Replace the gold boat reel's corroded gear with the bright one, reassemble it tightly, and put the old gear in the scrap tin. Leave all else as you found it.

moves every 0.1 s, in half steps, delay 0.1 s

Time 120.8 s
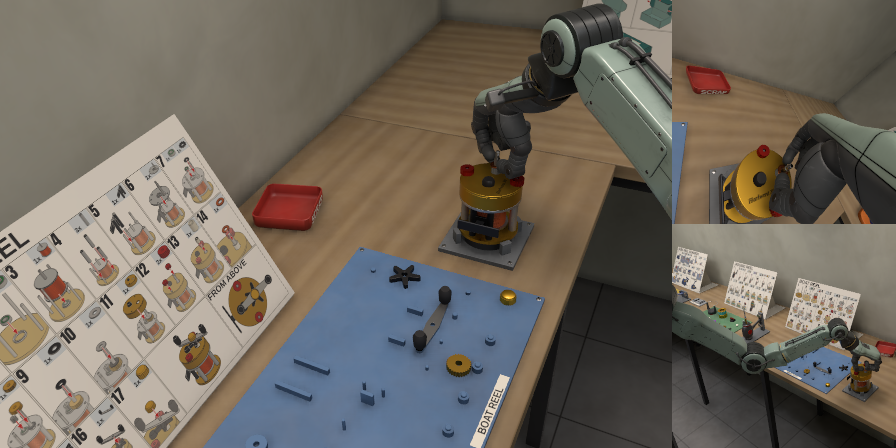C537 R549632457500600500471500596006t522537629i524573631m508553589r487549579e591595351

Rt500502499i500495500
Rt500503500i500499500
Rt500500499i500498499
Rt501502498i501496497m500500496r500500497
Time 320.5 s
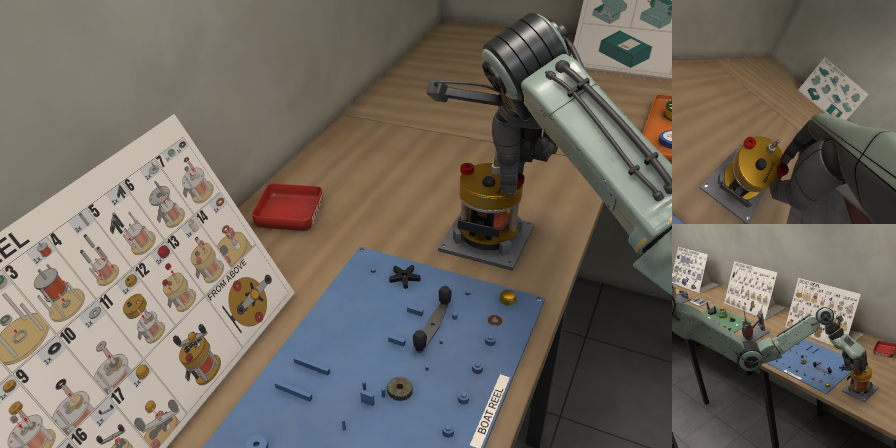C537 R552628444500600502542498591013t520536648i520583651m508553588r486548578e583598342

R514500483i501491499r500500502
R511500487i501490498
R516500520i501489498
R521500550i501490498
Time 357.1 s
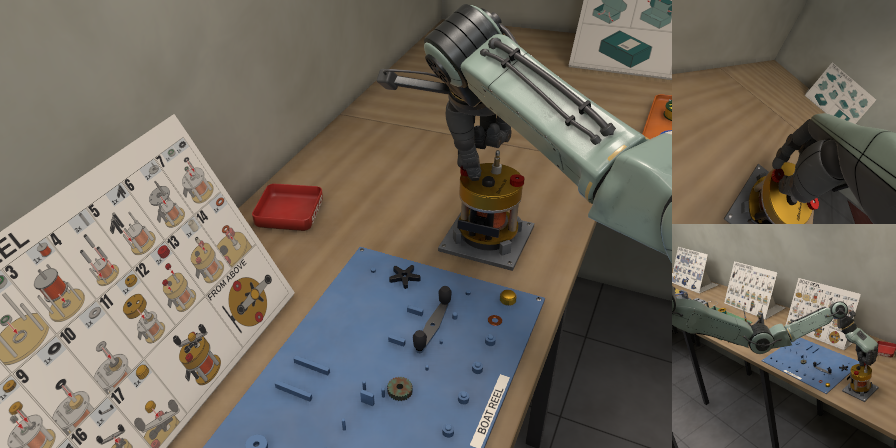C537 R538629456500600502543498590000t508543648i530568650m508553586r486550577e573584353

Rt512503499i494496498
Rt511504499i495495498
Rt511505499
Rt507504499i499496498
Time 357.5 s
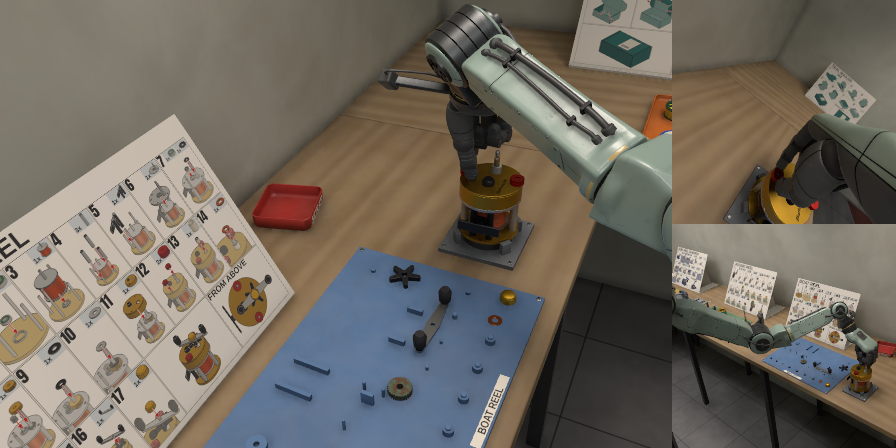C537 R538629456500600502543498590003t513540648i523570650m508553587r486550577e574584353

Rt506499500i500502499
Rt505494500i500506500
Rt505494501
hold
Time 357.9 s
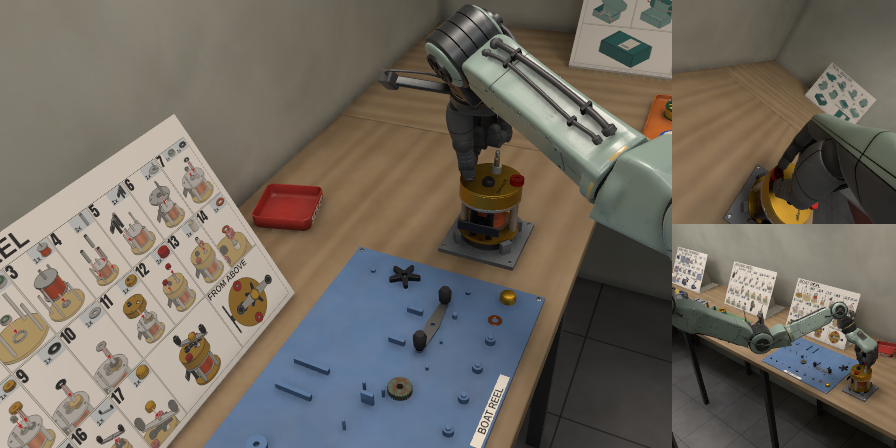C537 R538629456500600502543498590005t515538648i522572649m508553587r486550577e574584353

hold
R500500500
hold
Rt500501500i499501500m500500501
Ri499502500m500500502r500498502
Rt501501500
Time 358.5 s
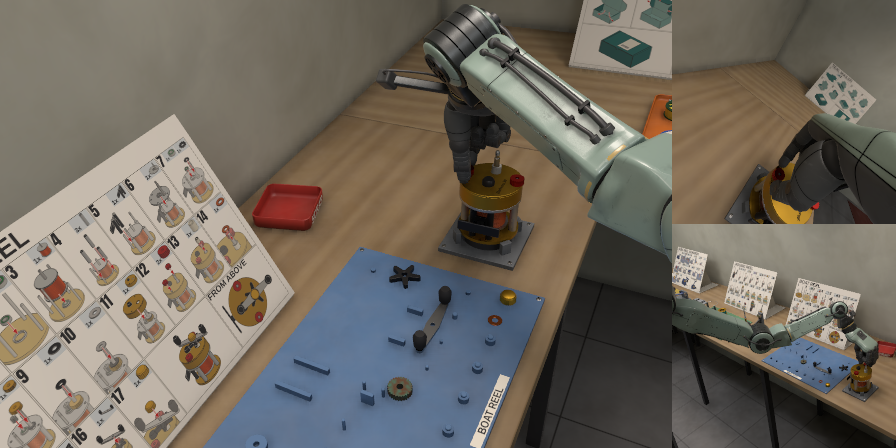C537 R538629456500600502543498590012t519534649i521577650m508553588r486549578e573583353

R500494500r500499502
R500476500m500500501
R501462494
R502458480
R501464470
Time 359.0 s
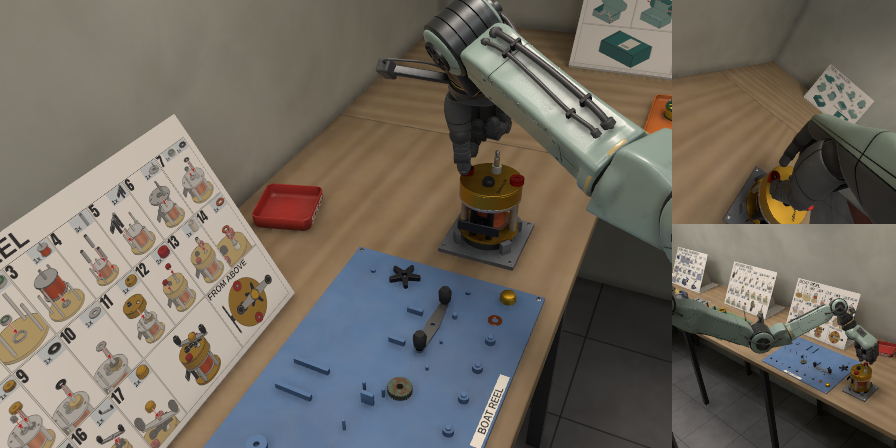C537 R538624455500600502543498590012t520534649i521578650m508553590r486548580e573583353

R501476474
R500488482
R501494492
hold
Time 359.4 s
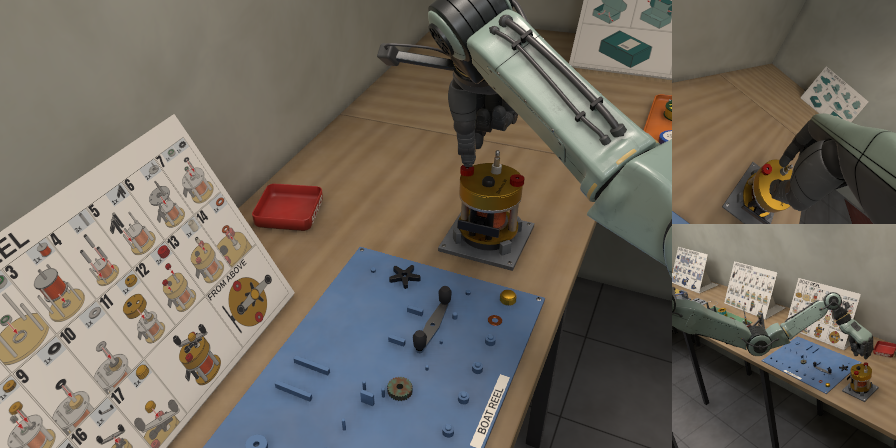C537 R538618450500600502543498590012t520534649i521578650m508553590r486548580e573587350

hold
hold
Rt500499500i500501500
Rt500492502i499511502
Rt500480503i499522503
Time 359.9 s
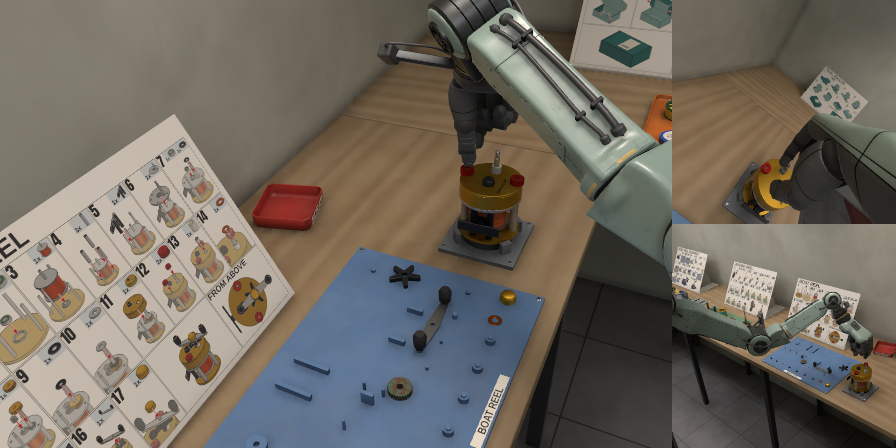C537 R538618449500600502543498590013t520534649i521579650m508553590r486548580e573587350

Rt500465501i499530501
Rt500464497i500529498
Rt500476497i500521497
Rt500487497i500512497
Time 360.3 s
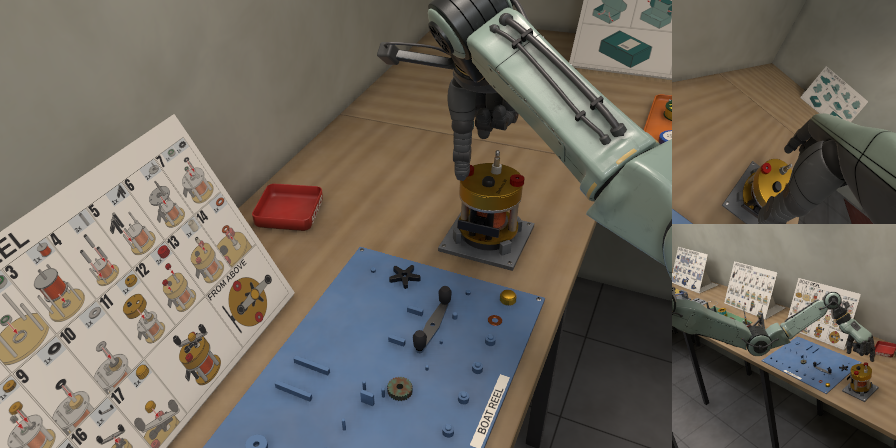C537 R538618449500600502543498590068t519496650i520614651m508553590r486548580e573587350

Rt500494499i500508498
hold
hold
hold
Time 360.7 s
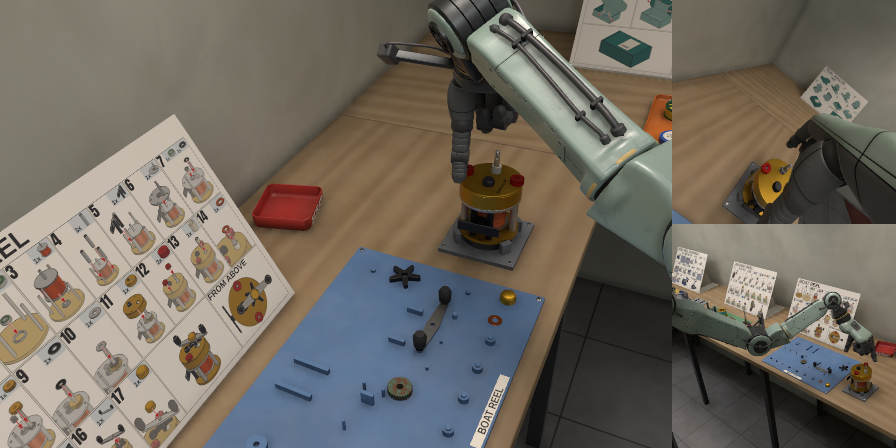C537 R538618449500600502543498590082t519487647i520623649m508553590r486548580e573587350

R500500478500490500500t500504501i500496501
R503500456500480500500t500508501i500492501
R503500436500472500500t500510501i500490501
R504500424498466500500t500511500i500493499
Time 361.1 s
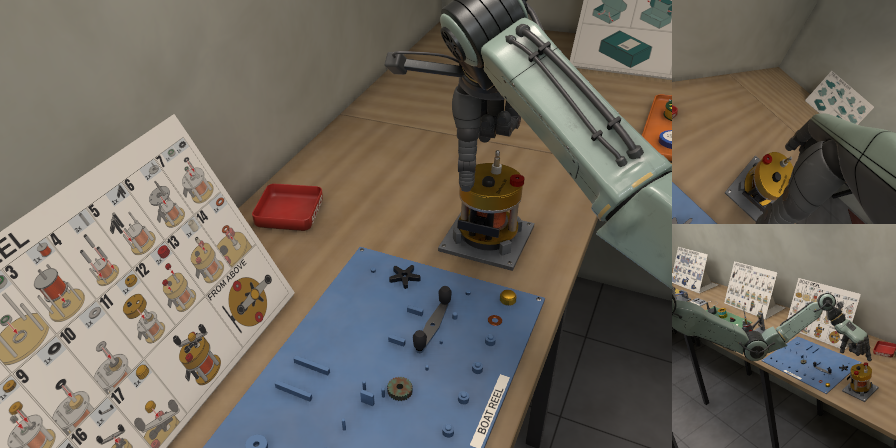C537 R539618443500600502534498594071t519494649i520614651m508553590r486548580e575592346

R504502420498464500500t500510500
R504502420498464500500t500510500i500496499
R504510422496464500500t500509499i500493500
R504526424496464500500t500510493i499490496
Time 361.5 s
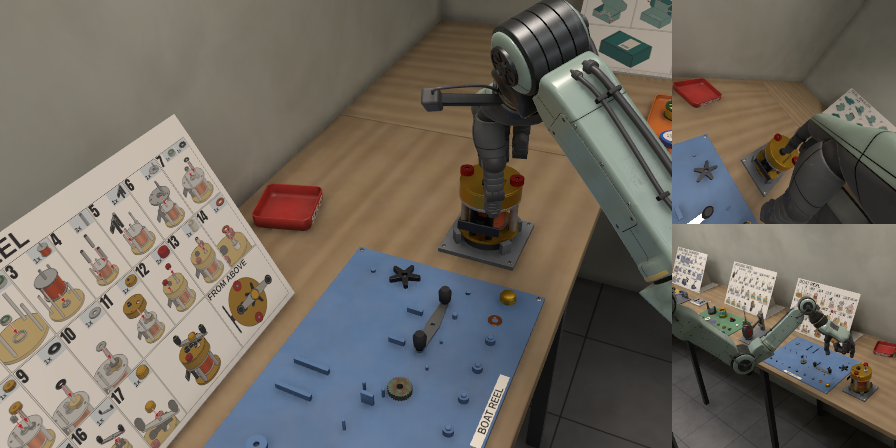C537 R539618425500600502507498600055t520506649i520608650m508553590r486548580e582604334

R503552432498468500500t501511486i500489490
R504576442498470500500t501509484i501490485
R502592460496476500500t502506488i503492485
R503598474498484500500t501506493i502492491
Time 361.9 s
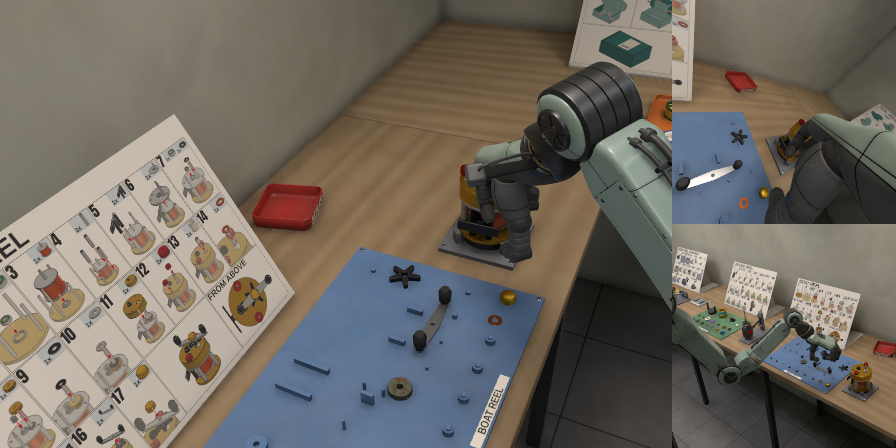C537 R540631411501600501482499598033t521520634i521592637m508553590r486548580e591614320

R502596480498486500500t501508497i502491496
R502586482500488502500t500510498i501490499
R501564490500494502500i501494499
R501542494t500505500i500495500
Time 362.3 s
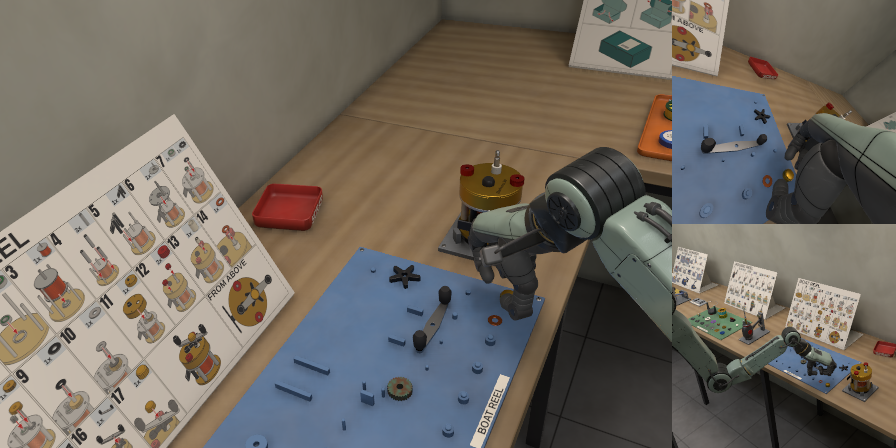C537 R541652407501600500473500596018t522530629i523581631m508553590r486548580e598619311

R500520500t500505500i500497500
Rt501500500
R500500500t500501500
Rt500497500i500499500
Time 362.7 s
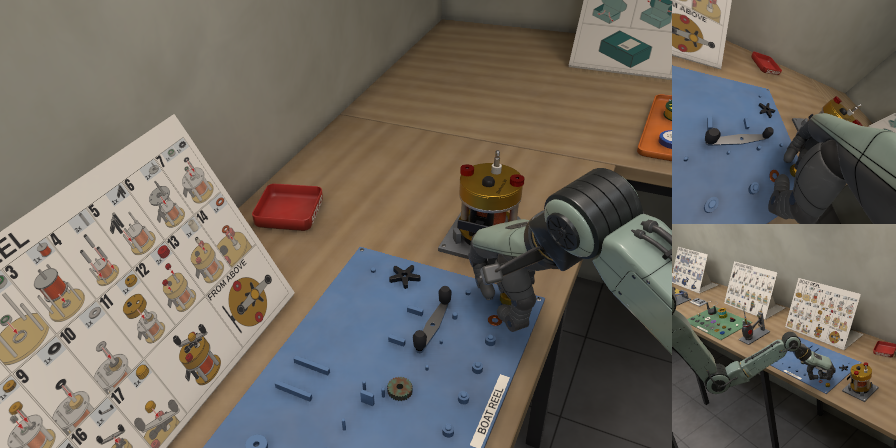C537 R541655407500600500473500596012t522534629i523577631m508553590r486548580e599619310

Rt500501499i500497499m500500498r500500498
Rt500501500i500499500m499500500r501500500
Rt500501500i500499500r500500501
Rt500503499i500498499m500500499r500500499
Rt500502500i500501500m500500501r500500501
Rt500501500m500500501
R500502500m500500501r500500501
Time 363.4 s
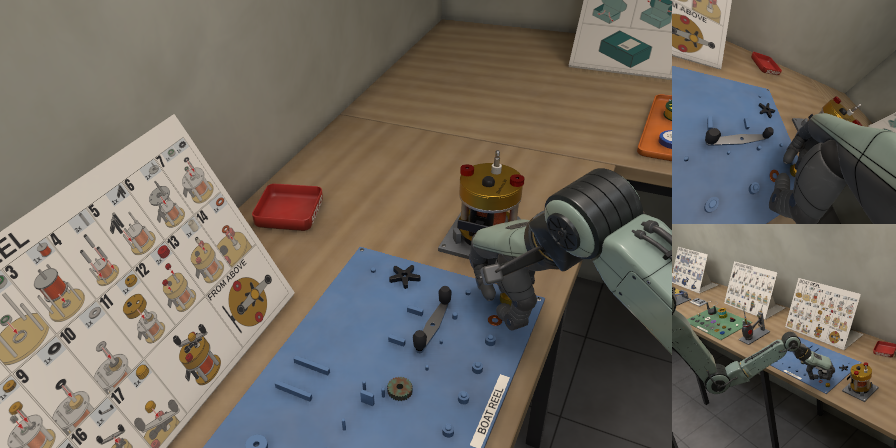C537 R541655407500600500473500596008t522536628i524576630m508552589r487548579e599619309

R500514498
R500526496
R500528498
R500520500
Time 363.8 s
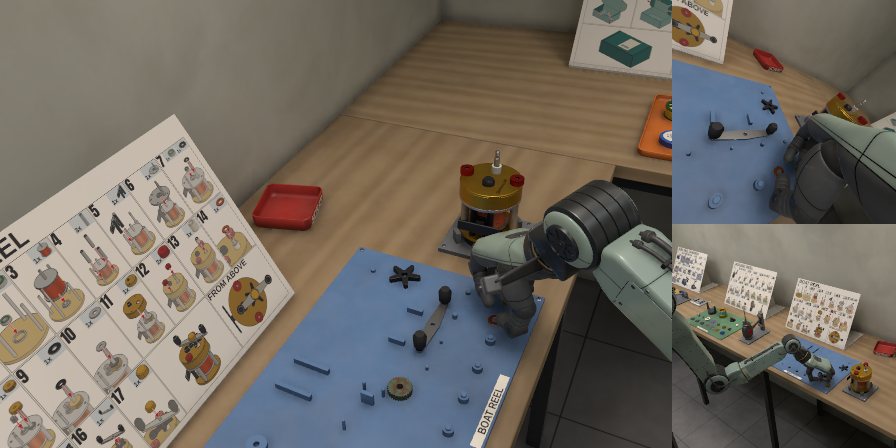C537 R541659406500600500473501596009t522536628i524577630m508553590r487548580e599620309

R500512500
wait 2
Rt500501500i500500501
Rt500505500i500496501
hold
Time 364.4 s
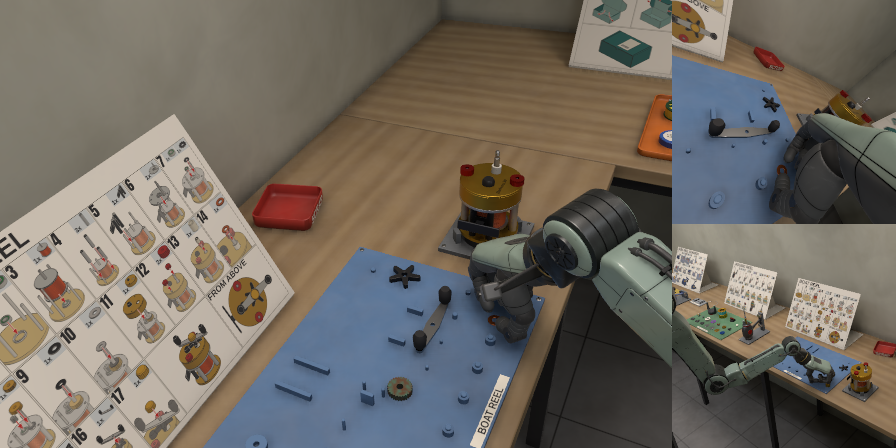C537 R541661407500600500473500596009t522536628i524576629m508553590r487548580e600620308

Ri500496501
Ri500496501
Rt500497500i500500501
Rt500499499i500499499m500500498r500500498
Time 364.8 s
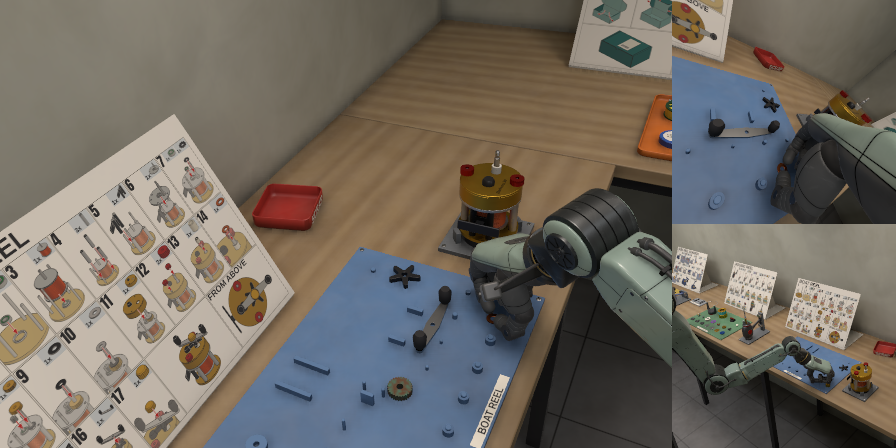C537 R541661407500600500473500596003t522540629i524572630m508552590r487548580e600620308

Rt501503499i501496499m500500496r500500496
hold
Rm500500496r500500496
Rm500500496r500500497
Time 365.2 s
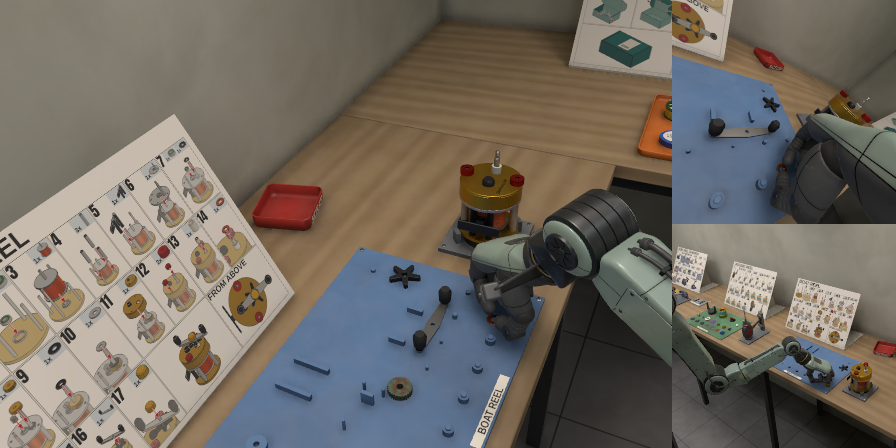C537 R541661407500600500473500596003t522539628i524571630m508553587r487549577e600620308

Rm500500496r500500497
Rm500500496r500501497
hold
Rm500500497r500501497
